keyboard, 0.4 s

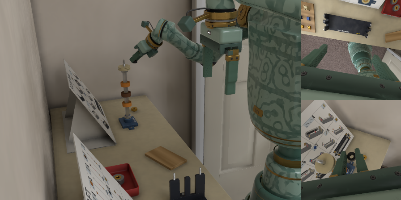R -83 391 1457, -62 65 44, 58 1 81, 21. L 140 252 732, -1 100 0, -24 -1 97, 110. Base. Camera 671, -2 37 93, 100 4 0

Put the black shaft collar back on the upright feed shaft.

R> a35 r45 s51 q1 x9
